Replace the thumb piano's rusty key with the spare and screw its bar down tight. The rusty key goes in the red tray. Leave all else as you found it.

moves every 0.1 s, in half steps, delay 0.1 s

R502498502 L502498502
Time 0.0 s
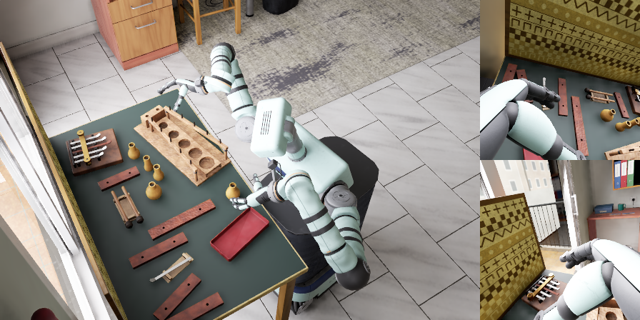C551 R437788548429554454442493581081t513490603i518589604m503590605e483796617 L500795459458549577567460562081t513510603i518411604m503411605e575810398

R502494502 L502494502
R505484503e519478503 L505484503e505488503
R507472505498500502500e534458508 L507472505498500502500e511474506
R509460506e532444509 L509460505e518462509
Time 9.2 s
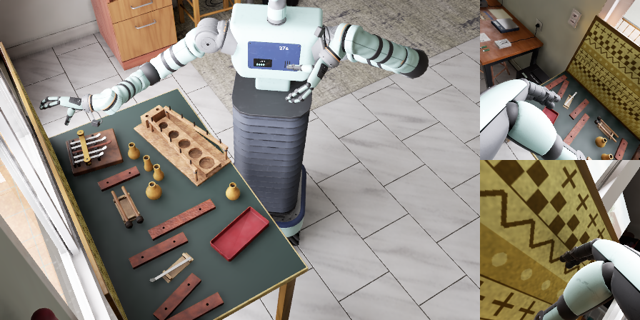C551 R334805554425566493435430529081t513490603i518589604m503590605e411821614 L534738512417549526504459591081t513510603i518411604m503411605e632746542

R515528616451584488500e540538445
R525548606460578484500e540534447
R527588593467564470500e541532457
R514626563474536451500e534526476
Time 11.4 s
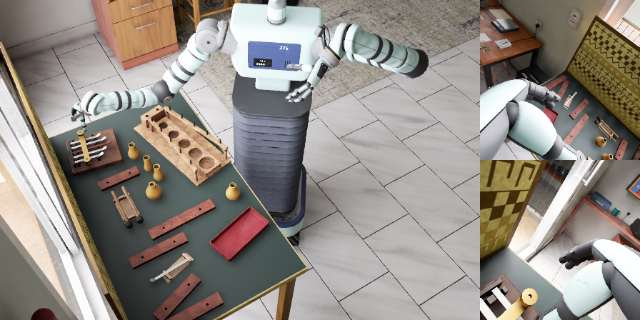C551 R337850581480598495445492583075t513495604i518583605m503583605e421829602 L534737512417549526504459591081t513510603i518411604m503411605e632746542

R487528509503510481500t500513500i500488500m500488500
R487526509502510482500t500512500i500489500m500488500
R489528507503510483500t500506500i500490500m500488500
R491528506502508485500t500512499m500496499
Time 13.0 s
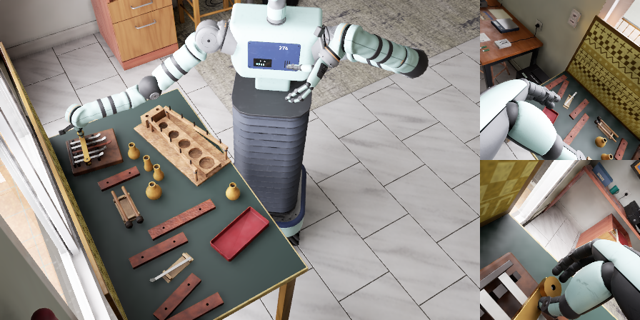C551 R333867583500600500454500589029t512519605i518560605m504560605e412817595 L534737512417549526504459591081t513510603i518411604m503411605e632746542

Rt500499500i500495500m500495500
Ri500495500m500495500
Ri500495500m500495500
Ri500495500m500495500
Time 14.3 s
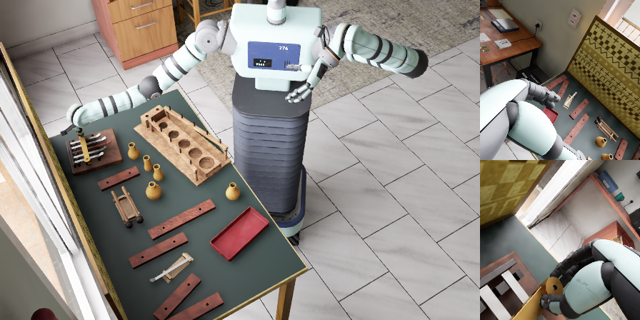C551 R333867583500600500437500578020t514521604i517554605m503553605e414823604 L534738512417549526504459591081t513510603i518411604m503411605e632746542

R503496502498480499500t499520494i500487495m501494497
Rt498522493i500485494m501494497
R502496501t498523492i499484494m501493497
R502496501499496502500
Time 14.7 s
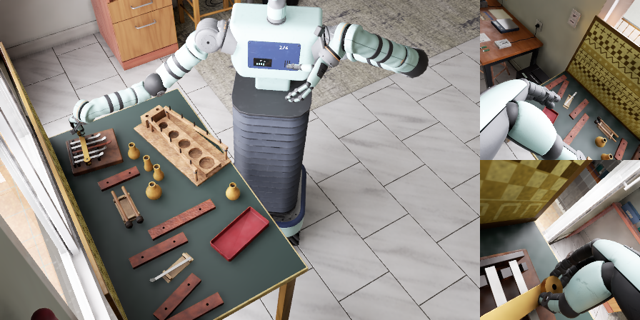C551 R333867583500600500426500567019t515522604i518554605m503552605e415824607 L534737512417549526504459591081t513510603i518411604m503411605e632746542

R501496503499472502500
R501496503500452500500
R502496504500464500500
R502496504500486500500t498523492
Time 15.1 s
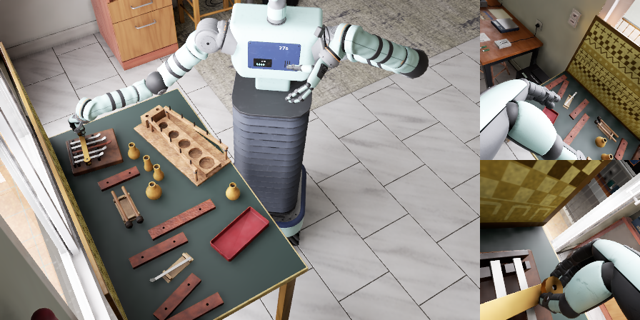C551 R333867583500600500413500549019t515522604i517554605m503552605e416826614 L534737512417549526504459591081t513510603i518411604m503411605e632746542

hold
hold
R501496503500460500500t497523492
R501496503500420500500
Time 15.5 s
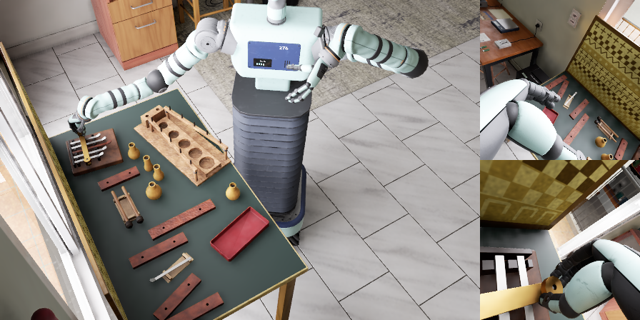C551 R333867583500600500412500547019t514522604i517554605m503552605e416827615 L534738512417549526504459591081t513510603i518411604m503411605e632746542

R502496504499406502500
R501496506498404499500
R501496506498404499500
R502498504499404502500
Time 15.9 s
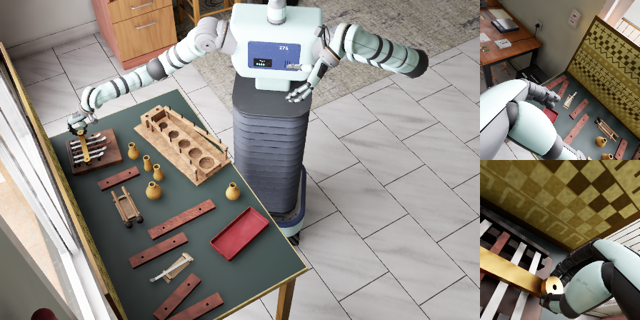C551 R333867583501600500403501475019t513522604i517554605m503552605e414821635 L534737512417549526504459591081t513510603i518411604m503411605e632746542

R501496506499406502500
R498496506498406499500
R498498506498404499500
R500496504499412502500
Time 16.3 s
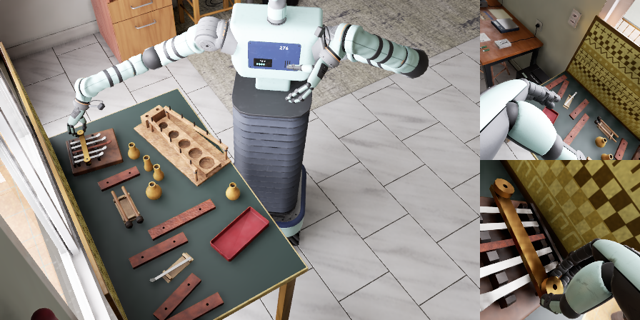C551 R334867583501600501436501423019t512522604i517554605m503553605e410815636 L534738512417549526504459591081t513510603i518411604m503411605e632746542

R499496502499444502500t498522492i500484494
hold
hold
hold
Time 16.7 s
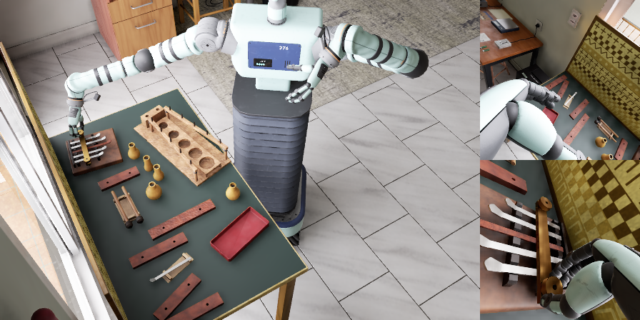C551 R333867583500600500474500404019t512522604i519553605m504553605e405811627 L534738512417549526504459591081t513510603i518411604m503411605e632746542

Rt499517495i498489496m500494498
Rt500506499i499496499m500498499
Rt500499500i500501500m500501500
Rt500499500
Rt500499500i500502500m500502500
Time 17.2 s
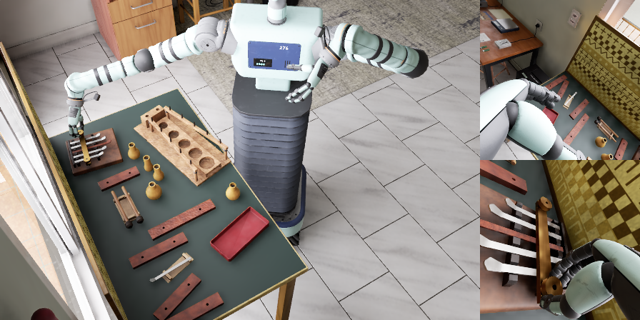C551 R333867583500600500474500404022t512520604i519555605m503554605e405811627 L534737512417549526504459591081t513510603i518411604m503411605e632746542

Rt500498500i500502500m500502500
Rt500495500i500506500m500507500
Rt500493500i499508500m500508500
Rt501496500i499506500m500507500
R503496502
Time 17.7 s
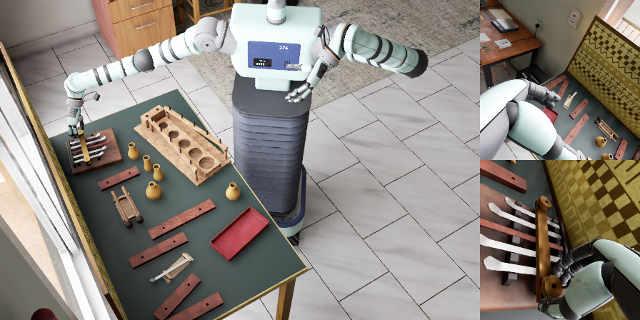C551 R333867583500600500473500404033t512516604i519561605m503560605e405810627 L534737512417549526504459591081t513510603i518411604m503411605e632746542

hold
hold
R502492501
R503470499500502500500
R505450496500510500500
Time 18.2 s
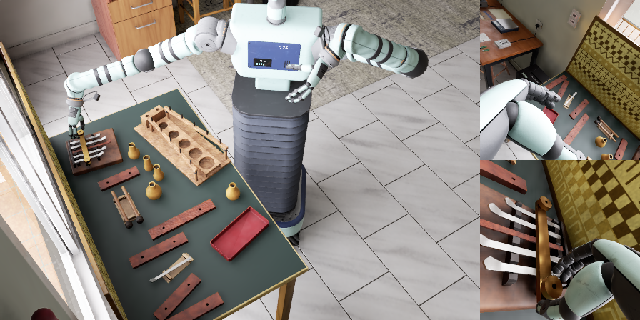C551 R333866583500600500473500404038t513514604i518564605m503564605e405810627 L534737512417549526504459591081t513510603i518411604m503411605e632746542

R512458481500538500500
R518476464500568500500e522520544
R522490455498580499500e521522527
R523496453497582501500e514522504
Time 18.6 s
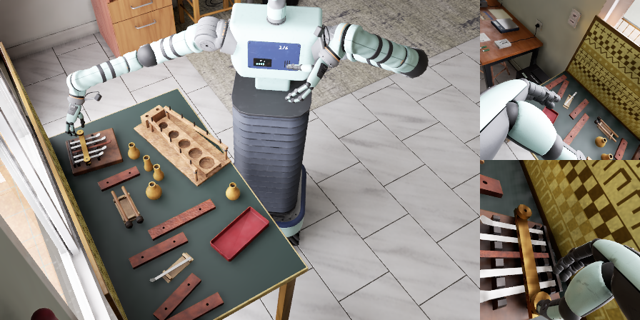C551 R335859577500600501441501419038t513514604i518564605m503564605e408813637 L534737512417549526504460591081t513510603i518411604m503411605e632746542

R523498453497582501500e510526480
R521496452498582499500e511532453
R520496453500582500500
R519496455499582502500
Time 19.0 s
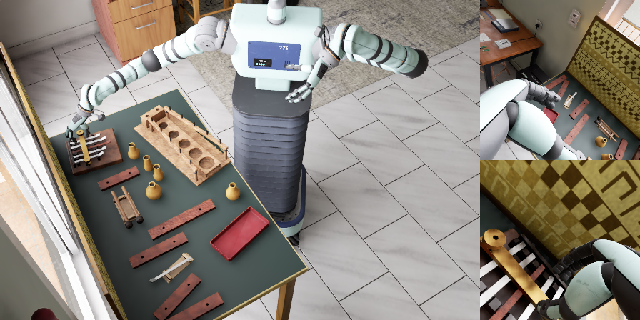C551 R340859566501600500405501468038t513514604i518564605m503564605e411820628 L534738512417549526504459591081t513510603i518411604m503411605e632746542

R519496455499582502500
R522498454500584500500
R522498454501584498500
R522498454501580498500
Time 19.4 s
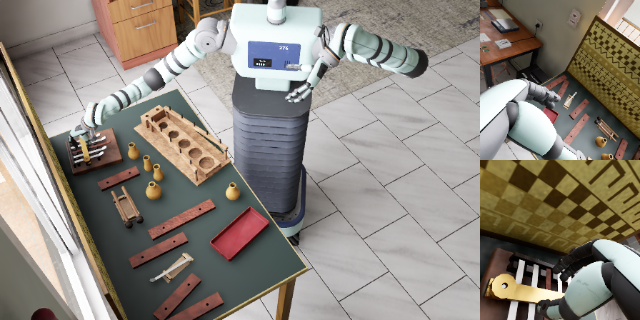C551 R343859557500600499402500522038t513514604i518564605m503564605e414824610 L534737512417549526504459591081t513510603i518411604m503411605e632746542

R521498459503572499500
R519498467503560499500
R513498482501536498500
R507498497500512500500
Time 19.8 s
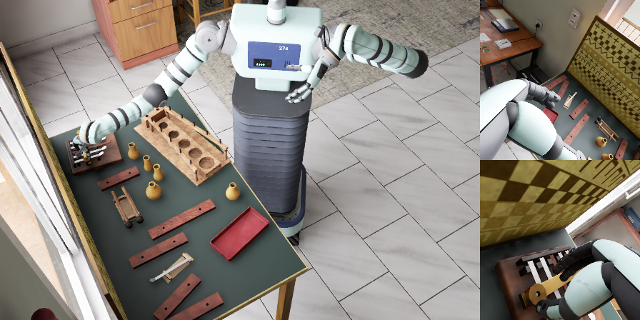C551 R347860548500600500427500569038t513514604i518564605m503564605e418819585 L534738511417549526504459591081t513510603i518411604m503411605e632746542

hold
hold
R503496502
hold
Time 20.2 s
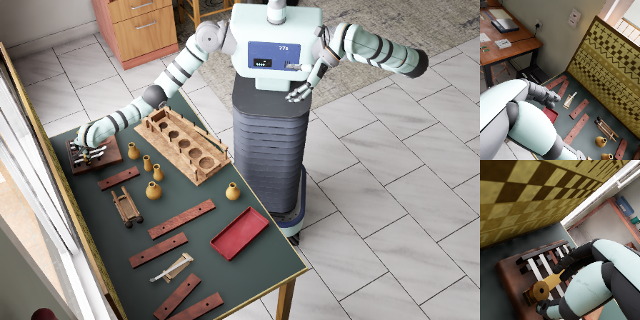C551 R347860548500600500431500573038t513514604i518564605m503564605e418817583 L534737512417549526504460591081t513510603i518411604m503411605e632746542

R502506501
R500522504
R500526504
R500522504
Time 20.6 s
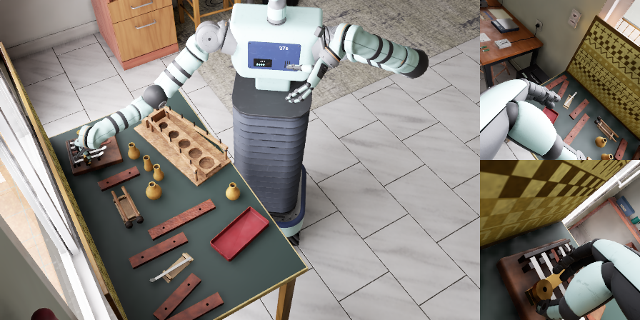C551 R347862548500600500431500573038t513514604i518564605m503564605e418817583 L534738512417549526504459591081t513510603i518411604m503411605e632746542

R501514503
R503504502
hold
hold
